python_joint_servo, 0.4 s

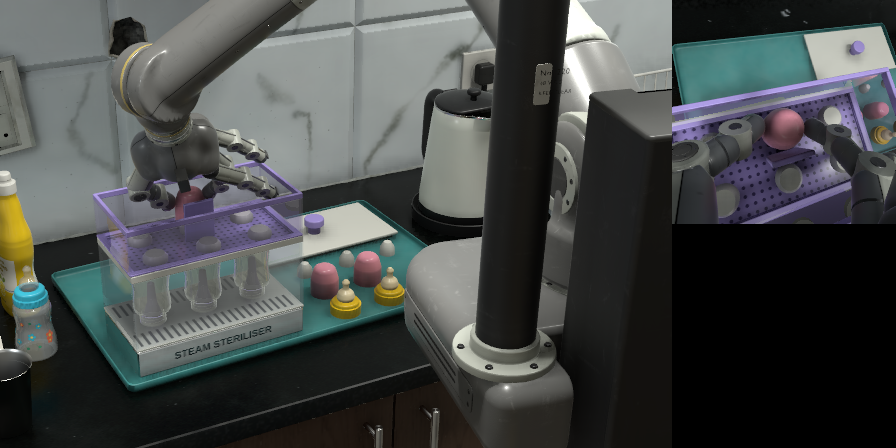R joints -4 55 55 103 108 -81 38, 610 333 219, 58 -18 -79, -6 -98 18, 36, tips 0 -31 176, 30 111 167, 0 29 178, -30 111 167. Torso joints 883. Base. Camera -810 524 874, 86 -25 -44, -27 -96 1
arm.servo_j([-0.076, 0.959, 0.957, 1.799, 1.881, -1.419, 0.660])
arm.gripper.move(0.036)
arm.move_thumb(0.000, -0.031, 0.176)
arm.move_index(0.030, 0.111, 0.167)
arm.move_middle(0.000, 0.029, 0.178)
arm.move_ring(-0.030, 0.111, 0.167)
torso.move(0.883)
base.move(0.000, 0.000, 0.000)

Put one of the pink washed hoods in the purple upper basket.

arm.servo_j([-0.084, 0.984, 0.939, 1.801, 1.849, -1.406, 0.680])
arm.gripper.move(0.022)
arm.move_thumb(0.000, -0.027, 0.175)
arm.move_middle(0.000, 0.024, 0.177)
